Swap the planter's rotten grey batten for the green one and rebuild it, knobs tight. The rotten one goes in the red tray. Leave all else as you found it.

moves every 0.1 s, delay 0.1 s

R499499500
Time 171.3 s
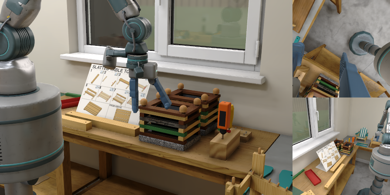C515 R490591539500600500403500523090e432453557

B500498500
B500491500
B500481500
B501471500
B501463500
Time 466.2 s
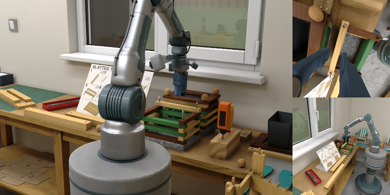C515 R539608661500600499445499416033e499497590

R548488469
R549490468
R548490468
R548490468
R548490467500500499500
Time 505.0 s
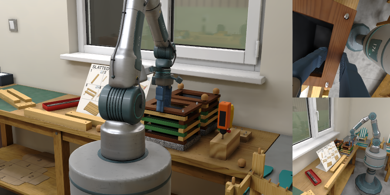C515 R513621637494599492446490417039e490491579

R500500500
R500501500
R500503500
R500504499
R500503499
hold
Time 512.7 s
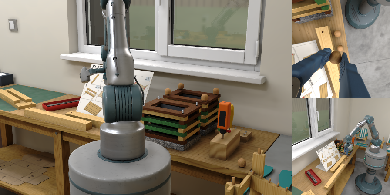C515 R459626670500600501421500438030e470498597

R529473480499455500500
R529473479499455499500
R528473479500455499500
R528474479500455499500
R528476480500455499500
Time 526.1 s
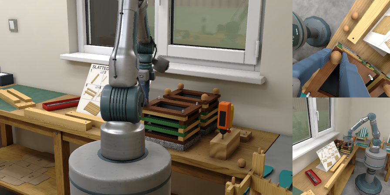C515 R496619657500600500546500589029e484493586

R505498494499561499500
R503498493499557500500
R501498495500537500500
hold
R499498499499502500500
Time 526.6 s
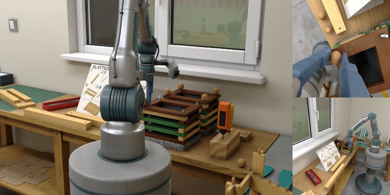C515 R498619655500600500597500523029e484492584

hold
hold
R499498500500500500514
hold
hold
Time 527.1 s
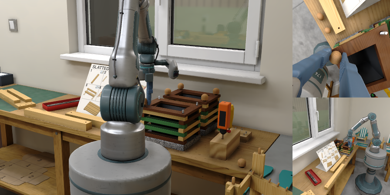C515 R498619655500600500597500523044e484493584

hold
R499499499500496501500
R499499502500475501500
R499499506500452500500
R497500508500439500500
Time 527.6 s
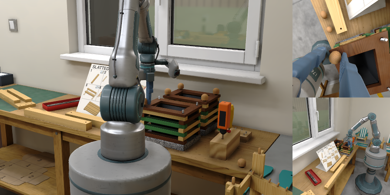C515 R498619657500600500579500562043e484493585

R494499507500436500500
R491499504500436501500
R489499501501437501500
R489499499501437501500
R490499497501437501500
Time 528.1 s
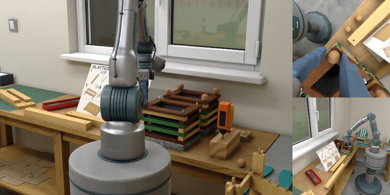C515 R493619659500600500478500598043e483493587

R490499495500437501500
R491499493500437501500
R493498491500437501500
R495498490500437501500
R497499489500437501500
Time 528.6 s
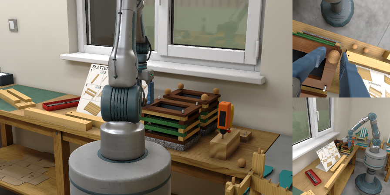C515 R490619656500600500406500534043e481492584

R500499489500436501500
R502499489500436501500
R504499489500437500500
R506499490500437500500
R508499492500437500500
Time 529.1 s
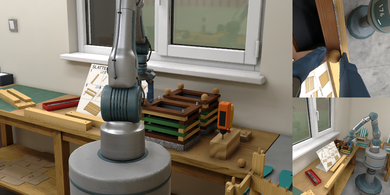C515 R491619650500600500437501422043e481491580

R510498494500437501500
R510499496499437500500
R511499498499437500500
R510499501500436500500
R509499504500436500500
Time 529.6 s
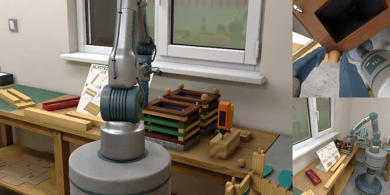C515 R496619650499600500532500405043e483491580

R507499506500439500500
R504499506500452499500
R500499504500468499476
R499499502501484500500
hold
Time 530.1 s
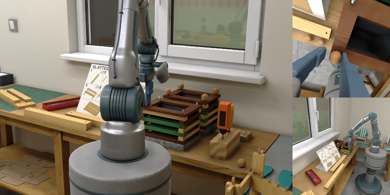C515 R498619652500600500587500451039e484492582

hold
hold
hold
R499498499500504500500
R497498497500524500500
R495498496500546500500
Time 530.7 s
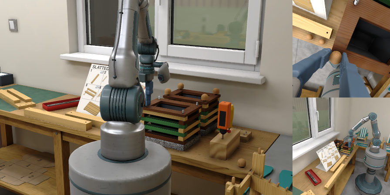C515 R498619652500600500585500448030e484492582

R493499495500558499500
R492499496500561500500
R492499498500561500500
R491499500500561500500
R492498502500561500500
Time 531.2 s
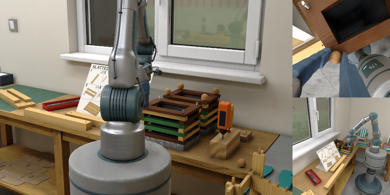C515 R495619650501600500501500400029e482491581

R492498503500561500500
R493498505500561500500
R494498506501561500500
R496498507501561500500
R497499508501561500500
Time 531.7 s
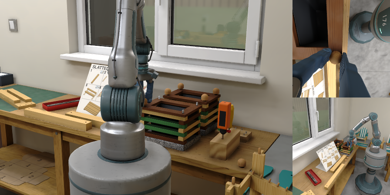C515 R491619652501600499413500451029e481492582

R499499508501561500500
R501499508501561499500
R503499508501560499500
R504499507501560499500
R506498506501561499500
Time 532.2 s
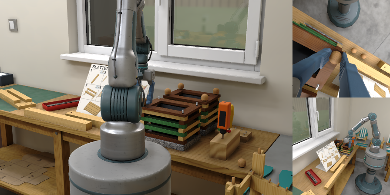C515 R491619656499600499415500552029e482493585

R507498505501561499500
R508498503500561498500
R508498501500561498500
R508498500500561499500
R508498498500560499500
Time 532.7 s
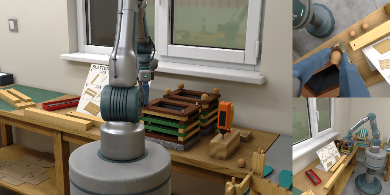C515 R495619658499600500505500600029e483493586

R507498496499560499500
R506498495499560499500
R505498494499561499500
R503498493499557500500
R502498495500537500500
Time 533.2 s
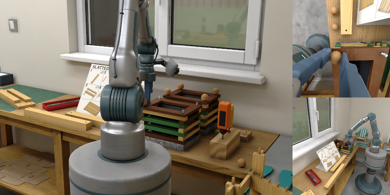C515 R498619655500600500594500535029e484493585

hold
hold
hold
R499498499500500500514
hold
hold
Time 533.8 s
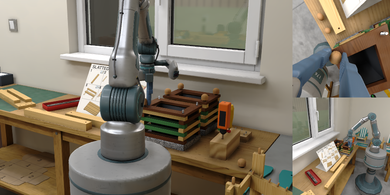C515 R498619655500600500597500523029e484492584

hold
R499498499
hold
R499499501499487500500
R500500505500463500500
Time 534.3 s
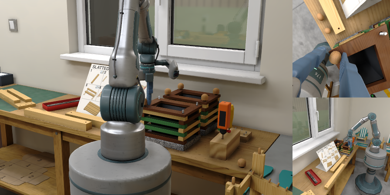C515 R498619655500600500596500529044e484493585

R498500508500444500500
R495499507500438500500
R492498505500437500500
R490499503500436501500
R490499500500436501500
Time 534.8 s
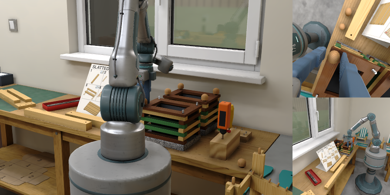C515 R496619659500600499522501597044e483494587

R490499498501437501500
R490499496501437501500
R490499494500437501500
R492499492500437501500
R494499490500437501500
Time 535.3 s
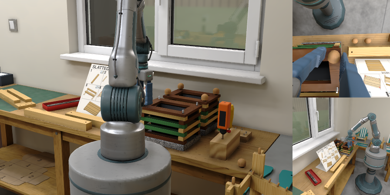C515 R490619657500600500416501554044e481493586

R496499489500437501500
R498499489500437501500
R501498489500437501500
R503498489500437501500
R505499490500437500500
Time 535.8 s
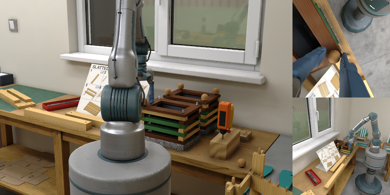C515 R490619652500600501409500458044e481491581

R507500491500437500500
R509499493499436500500
R510498495499436500500
R511499497500437500500
R511499499500437500500
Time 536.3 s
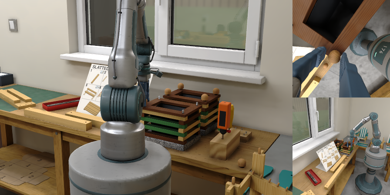C515 R494619649500600500498500400044e482491580

R510499502500437500500
R508499506500437500500
R505499507500445500500
R502499505500459499500
R499499503500476499476
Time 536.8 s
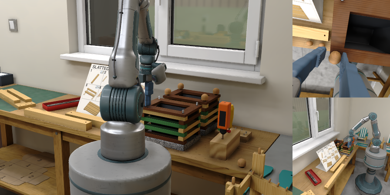C515 R498619652499600500582500443044e484492582

hold
R499499500500498500500
hold
hold
hold
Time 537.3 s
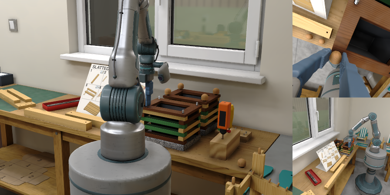C515 R498619652500600499587500451030e484492583

R498498499501513500500
R496499497501536500500
R494499495501554500500
R493499496500560500500
R492499497500561500500
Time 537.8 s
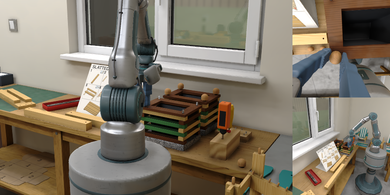C515 R496619651500600500542500409030e483491581

R492499499500561500500
R492499501500561500500
R492498502500561500500
R493498504500561501500
R494498505500561501500
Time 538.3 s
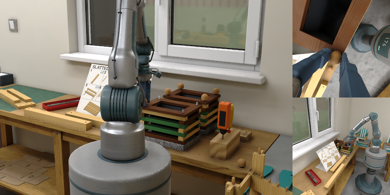C515 R492619651501600500433500426030e482491581

R495499507501561500500
R496499507501561500500
R498499508501561500500
R500499508501561500500
R502499508501560500500
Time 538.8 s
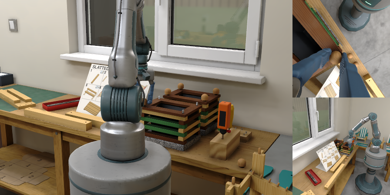C515 R491619655500600499403500523030e481492584

R503499507501560499500
R505499506501561499500
R506499505500561499500
R507499504500560499500
R508499502500560499500
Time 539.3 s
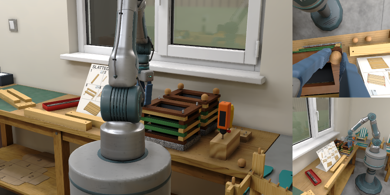C515 R493619658499600500473500596030e483493586

R508498500500560499500
R508498499500560499500
R508498497500560499500
R507498495499560499500
R506498494499560499500
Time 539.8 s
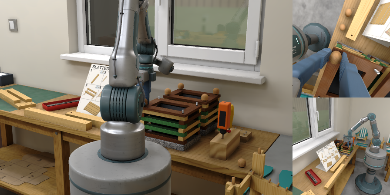C515 R497619657499600500564500577030e484493586

R504498493499561499500
R503498494499548499500
R501498496499525499500
hold
hold
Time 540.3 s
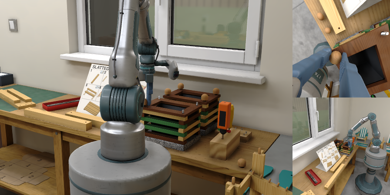C515 R498619655500600500597500523029e484493585

hold
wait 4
R499497499500500500514
hold
hold
R499498499
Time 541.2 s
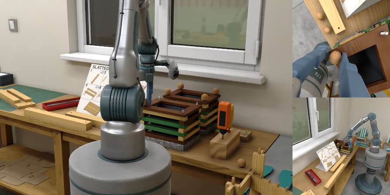C515 R498619655500600500597500523044e484493585

R499499501500487500500
R500499505500463500500
R498500508500444501500
R495500508500437501500
R492499505501437501500
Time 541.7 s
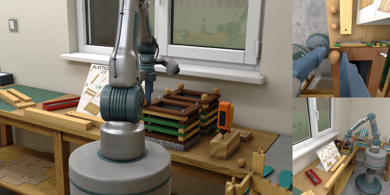C515 R497619658500600499553501585044e484494587

R490499502501437500500
R489499500501437500500
R489499499500437501500
R490498496500437501500
R491499494500436501500
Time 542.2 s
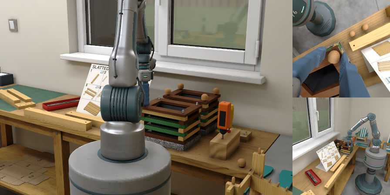C515 R492619659500600499457501590044e482493587

R492499491501436501500
R495499491500437501500
R497498489500437501500
R498499489500437501500
R500499488500437501500
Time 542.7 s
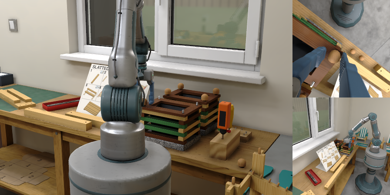C515 R490619654500600500400500501044e481492583

R503499489500437500500
R506498490500437500500
R507499491499437500500
R509499493499437500500
R510499495499437500500
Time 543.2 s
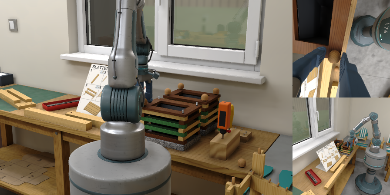C515 R492619650500600500455500411044e482491580

R510499497500437500500
R510499500500436500500
R509499503500436500500
R508499505500437500500
R506499506500445500500
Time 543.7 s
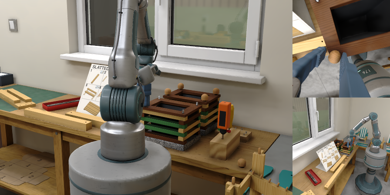C515 R497619650499600500561501421044e483491581

R502499505500460499500
R500499503500476499476
R499498501
R499498501500498500500
hold
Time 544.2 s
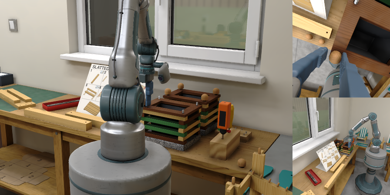C515 R498619652500600499587500451030e484492583

hold
hold
R498499499501513500500
R496499496501536500500
R494499495501554500500
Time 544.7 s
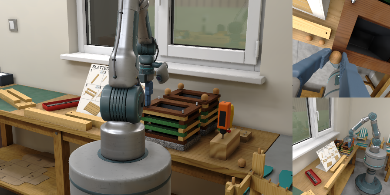C515 R497619651500600500568500427030e483492582

R493499496500561500500
R492499497500561500500
R492499499500561500500
R492498501500561500500
R492498502500562500500
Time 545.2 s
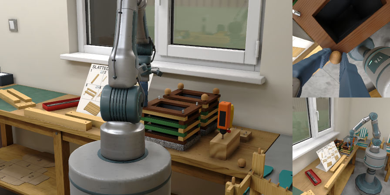C515 R494619650501600500480500402030e482491581

R493498504500562500500
R494498505501561500500
R495498506501561500500
R496498507501561500500
R498498508501562500500
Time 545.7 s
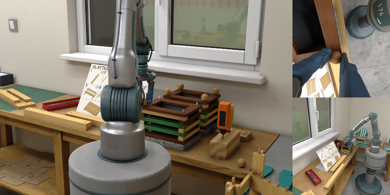C515 R491619653500600499402500480030e481492583

R500498508501562500500
R502498508501561499500
R503498507501561499500
R505498506501561499500
R506498505501561499500
